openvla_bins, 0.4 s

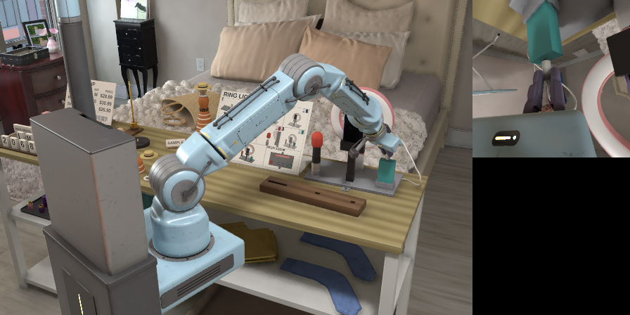R 480 -20 1647, 51 60 62, -54 -34 77, 12. Base. Camera 827, -2 -91 -42

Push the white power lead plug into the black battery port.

128 133 130 129 128 127 0 128 128 128
